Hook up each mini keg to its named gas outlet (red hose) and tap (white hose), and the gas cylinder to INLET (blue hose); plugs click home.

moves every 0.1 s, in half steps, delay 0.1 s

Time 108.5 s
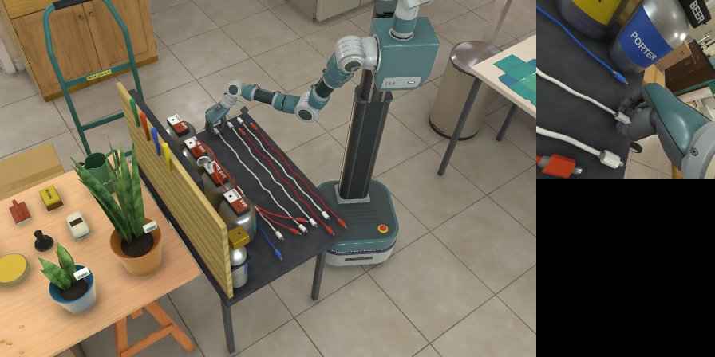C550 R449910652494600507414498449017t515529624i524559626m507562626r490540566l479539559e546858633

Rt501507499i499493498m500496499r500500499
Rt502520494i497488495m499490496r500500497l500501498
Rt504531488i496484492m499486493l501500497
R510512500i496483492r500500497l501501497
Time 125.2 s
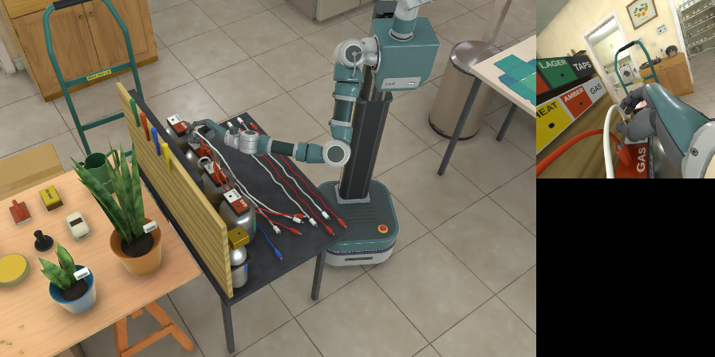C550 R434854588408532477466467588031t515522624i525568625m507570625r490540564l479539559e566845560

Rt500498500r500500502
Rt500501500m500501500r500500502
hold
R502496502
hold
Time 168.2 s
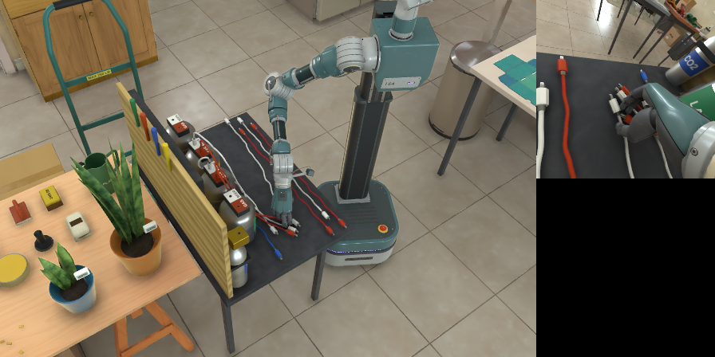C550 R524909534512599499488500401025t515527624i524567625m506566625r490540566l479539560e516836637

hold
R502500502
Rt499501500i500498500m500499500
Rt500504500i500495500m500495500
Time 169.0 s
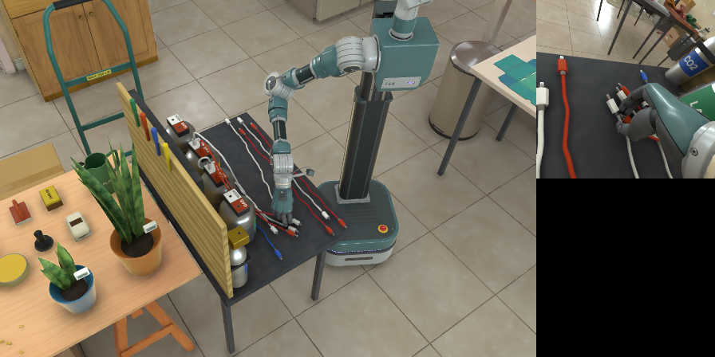C550 R524909534511599498488499401019t515529625i524563626m506562625r490540566l479539560e516836638

Rt500505500
Rt500505500
Rt499505500m500501501
Rt499506500
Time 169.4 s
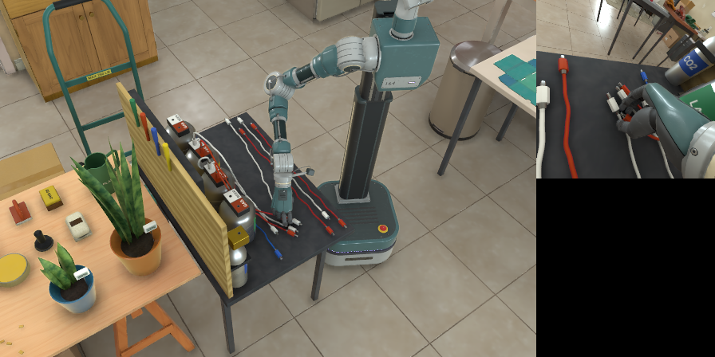C550 R524909535511599498488499401017t516533625i524565626m507565625r490540566l479539560e516836638

R503514504t499507499
Rt499508499
Rt500508499
Rt500507498i500497499m500498500
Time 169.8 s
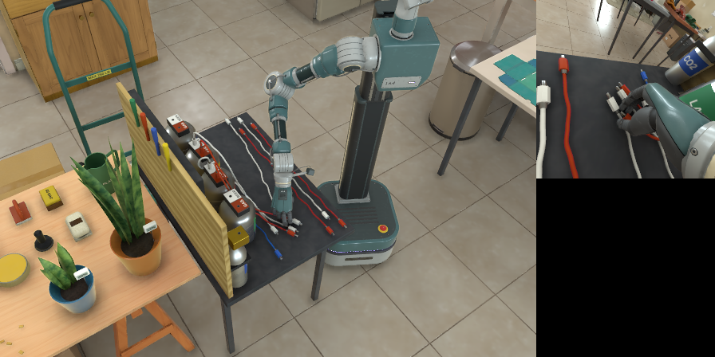C550 R524909535511599498488499401015t515536626i524565626m507566625r490540566l479539560e516836638

Rt501520492i499490497m499491497r500500498l500501498
Rt503532485i498484495m499485494r500500497l500500497
Rt504535482i497483494m499483493l501500497
R502508502t504526486i498487495m499490496r500500497l501500497
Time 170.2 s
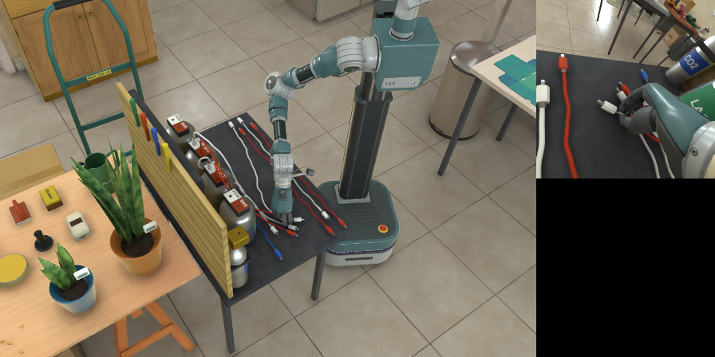C550 R524910535511599498488499401000t515545623i524560624m506560623r490540563l479539557e516836638

R504502499t503523488i498488496m499491497r500500497
R504492497t503521490i498489497m500492498l500500498
R503484495t503519491i498490497m500493498r500500497l500500498
R504478497t502516493i498492497m500495498l500501498
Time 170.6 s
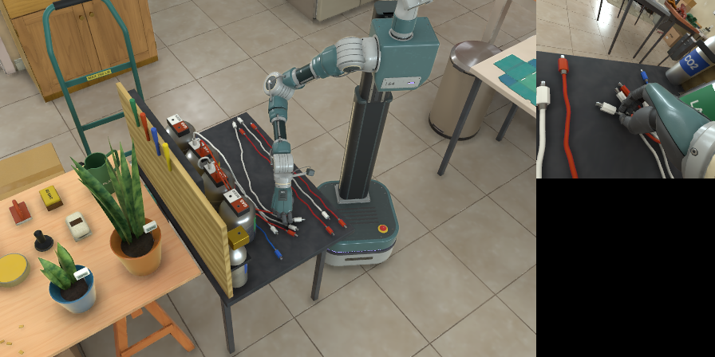C550 R524909534512599499488500401000t515545623i524560625m506559623r490540560l479539554e516836638

R502482500t501509497i499495499m500498500r500501497l500501498
Rt501506498i499496499m500500501l500501498
hold
Rm500499500r499501499l500501499
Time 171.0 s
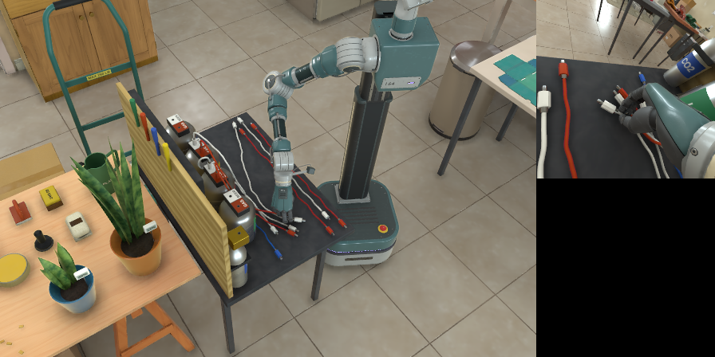C550 R524906534512599499488500401001t515544623i523561625m506560624r491541557l479541552e516835638

Rt501507498
Rr499501499l500501499
Rr500502499
Ri500495499
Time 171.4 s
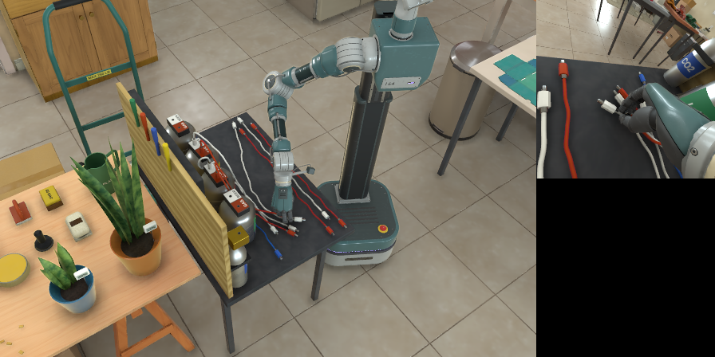C550 R524906534512599499488500401001t515545623i523561625m506560625r490542556l478542551e516835638

hold
Rm500498499
hold
R502508500t500503498i499497498m500499499r500499501l500499501
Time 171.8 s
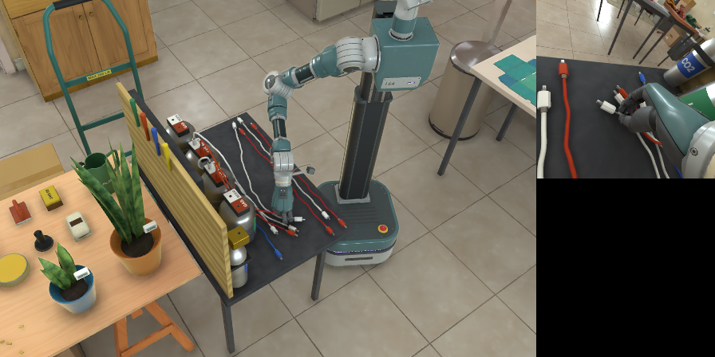C550 R524906534512599499488500401001t516545624i524560626m506560625r490543556l478542551e516835638

R502516500t500493500i499501499m500502500r500498504l501497503
R502516502t500485501i500504500m500505501r500497508l501498507
R500506502t500485501i500505500r500499505l501499507
R501490506i500504501r500500503
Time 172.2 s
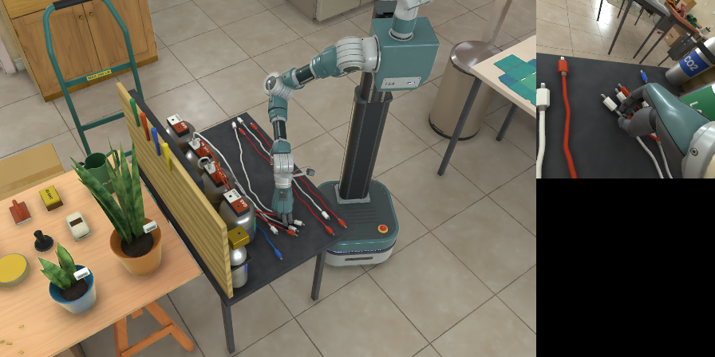C550 R524909534512599499488500401016t515532624i524564625m506564625r490540562l479539557e516836638

R503474508r500500502
R504466512r500500502l500500501
R504466512r500500502l500500501
R503476508r500500502
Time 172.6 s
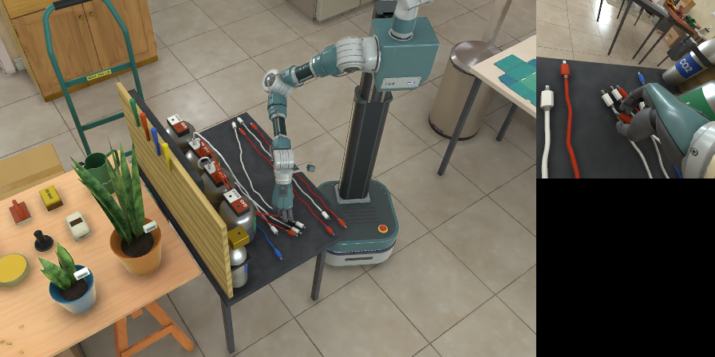C550 R525903536511599498488500401022t515528624i523566626m506565625r490541565l479539559e515833640

hold
hold
hold
hold
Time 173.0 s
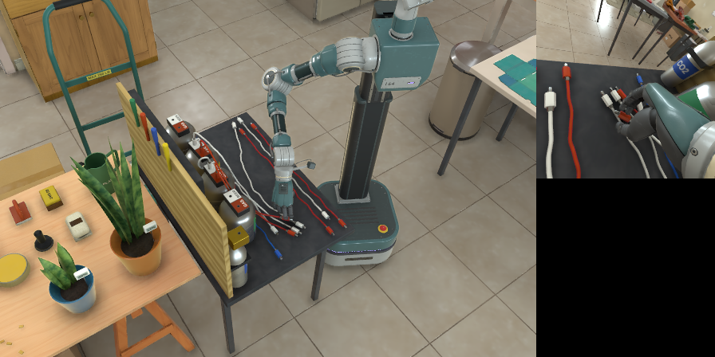C550 R525902536512599499488500401022t515528624i523566626m506565625r490540566l479539560e515833641

hold
hold
hold
hold
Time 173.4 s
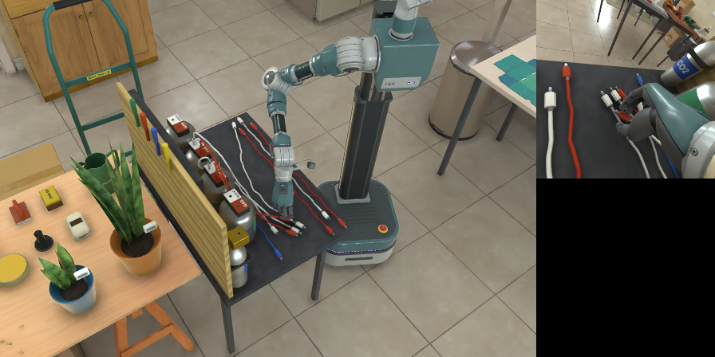C550 R525902536512599499488500401022t515528624i523566626m506565625r490541566l479539560e515833641

hold
R499504494505510505500
R498508486511522508500
R497508480514526510500
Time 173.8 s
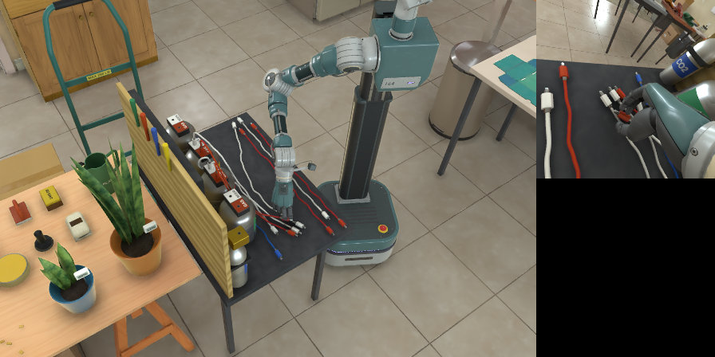C550 R524903535509600501480503402022t515528624i523566626m506565625r490541566l479539560e518837639

R495508481514524510500
R496514486517516505500
R499520492520506499500
R497518496514502498500
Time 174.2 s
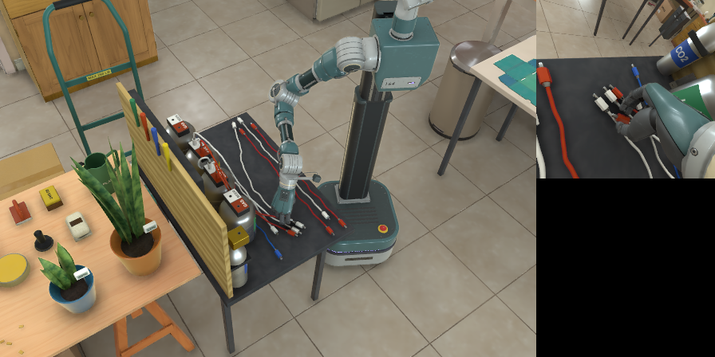C550 R523906533506599513469514406022t515528624i523566626m506565625r490541566l479539560e521843631

R498514498506500499500
R492508499
R483502496
R474500502498500500500m500501500
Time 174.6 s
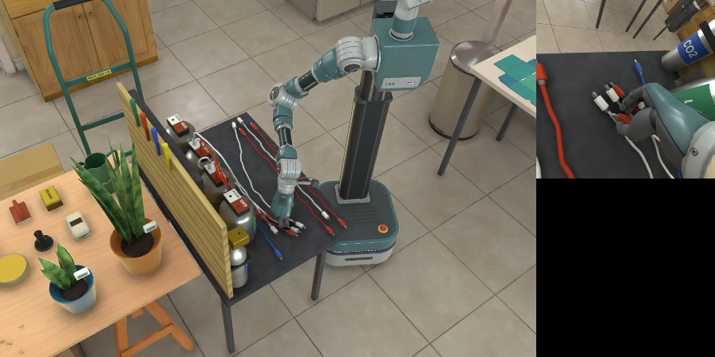C550 R521908532507599515469517406022t515528624i523565626m506565625r490541566l479539560e520842629

R473502506494500501500i501500500
R483508511483500505500
R496512511475500506500
R508510511479500505500i500501500
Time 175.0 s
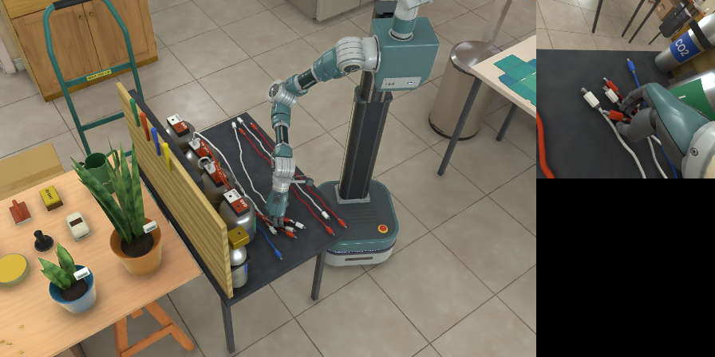C550 R517908532505600507469508405021t515528624i524564625m506565625r490541566l479539560e520842632

R513506506486500504500
R517506504m500501501
R520504501i500501500
hold
